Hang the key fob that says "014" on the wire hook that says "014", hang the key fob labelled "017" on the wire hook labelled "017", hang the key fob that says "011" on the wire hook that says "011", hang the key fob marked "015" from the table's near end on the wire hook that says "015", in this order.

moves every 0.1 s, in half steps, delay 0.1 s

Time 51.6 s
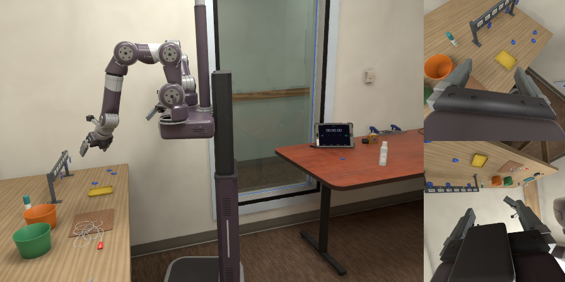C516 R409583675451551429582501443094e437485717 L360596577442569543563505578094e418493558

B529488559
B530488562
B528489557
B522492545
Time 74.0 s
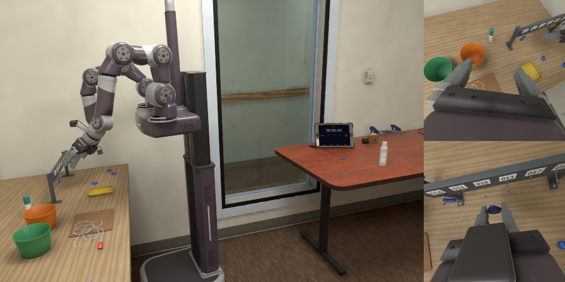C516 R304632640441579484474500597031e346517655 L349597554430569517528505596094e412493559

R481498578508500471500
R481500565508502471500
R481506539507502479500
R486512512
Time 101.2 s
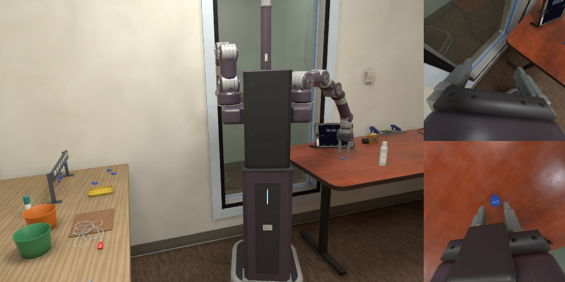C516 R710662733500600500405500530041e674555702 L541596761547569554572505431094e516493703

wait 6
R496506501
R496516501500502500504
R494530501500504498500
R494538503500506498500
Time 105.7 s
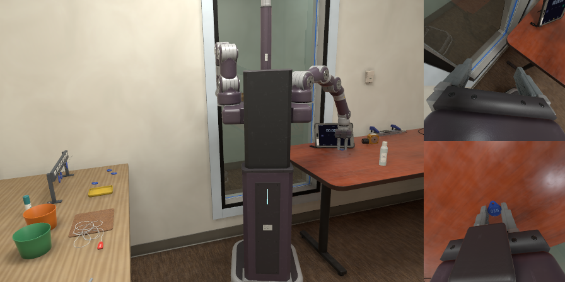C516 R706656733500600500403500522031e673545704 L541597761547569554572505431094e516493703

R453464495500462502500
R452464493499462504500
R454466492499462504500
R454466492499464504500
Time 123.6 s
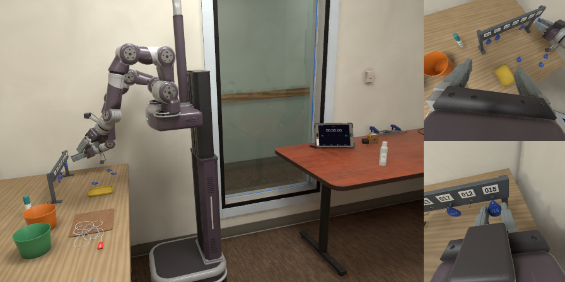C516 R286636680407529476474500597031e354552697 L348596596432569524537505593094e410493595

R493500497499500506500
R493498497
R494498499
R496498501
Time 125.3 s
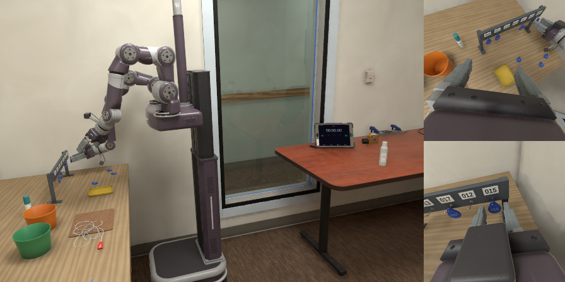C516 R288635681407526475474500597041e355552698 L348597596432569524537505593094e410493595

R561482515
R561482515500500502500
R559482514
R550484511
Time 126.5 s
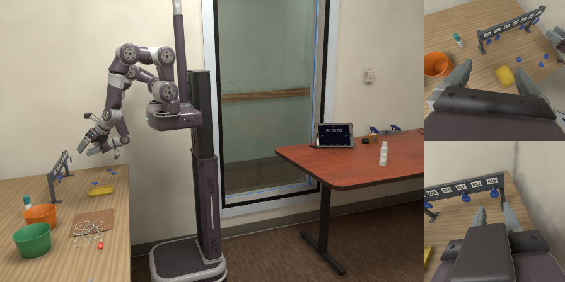C516 R307630686407526475474500597041e359547701 L348597596432569524537505593094e410493595

hold
hold
hold
hold
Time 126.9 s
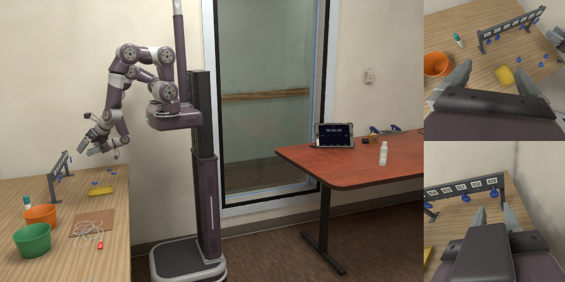C516 R307630686407526475474500597041e359547701 L348597596432569524537505593094e410493595

done
